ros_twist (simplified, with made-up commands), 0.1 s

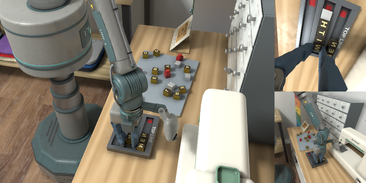R 405 -490 798, 0 -1 -100, 99 -17 0, 23. Camera 489 -1059 1581, -8 71 -70, 100 9 -2

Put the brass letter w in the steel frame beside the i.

twist: {linear: {x: -0.001, y: 0.000, z: -0.011}, angular: {x: 0.00, y: 0.00, z: 0.00}}
gripper: {position: 0.000}
